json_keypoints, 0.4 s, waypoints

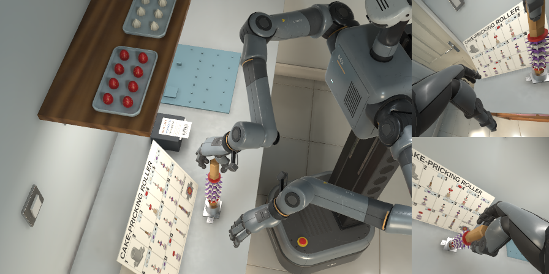R 589 94 1109, -6 7 -100, 74 -66 -9, 44, tips 16 16 123, 26 77 125, 6 76 125, -13 41 64. L 530 301 1049, 1 0 -100, -100 0 -1, 96, tips 17 13 122, 29 -106 123, 6 -107 125, -18 -107 121. Base. Camera 841 835 2437, -16 -53 -83, -96 28 1
{"right": {"points": [596.3, 85.9, 1228.6, 564.7, 115.5, 1112.2, 612.7, 72.9, 1106.1], "thumb": [16.1, 15.7, 123.2], "index": [26.3, 77.0, 125.0], "middle": [5.6, 76.4, 124.8], "ring": [-13.2, 40.7, 64.2]}, "left": {"points": [529.0, 300.3, 1169.2, 471.9, 300.7, 1048.7, 587.9, 300.7, 1049.6], "thumb": [16.9, 12.7, 122.0], "index": [29.1, -106.0, 123.5], "middle": [5.6, -106.9, 124.6], "ring": [-18.0, -107.0, 121.0]}, "base": [0.0, 0.0, 0.000]}

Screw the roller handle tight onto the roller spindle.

{"right": {"points": [596.5, 86.2, 1238.3, 564.9, 115.7, 1121.9, 612.6, 73.4, 1115.9], "thumb": [17.1, 16.8, 123.2], "index": [26.5, 77.3, 125.0], "middle": [5.6, 76.8, 125.0], "ring": [-13.4, 40.7, 65.8]}, "left": {"points": [529.0, 300.4, 1169.1, 471.9, 300.8, 1048.7, 587.9, 300.8, 1049.6]}}
